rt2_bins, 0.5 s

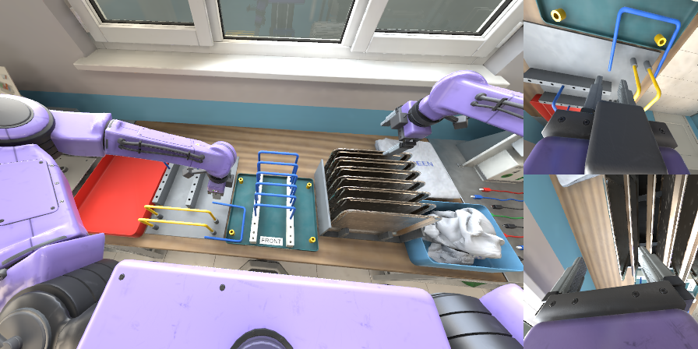R 553 -368 1114, 31 -1 -95, -95 1 -31, 94. L 388 189 959, -1 23 -97, -100 -2 0, 30. Base. Head 5 58. Camera 119 6 1531, 53 5 -85, 9 -100 0

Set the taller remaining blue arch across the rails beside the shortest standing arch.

0 128 128 128 128 128 128 0 129 124 85 133 129 128 174 128 128 128 128 128
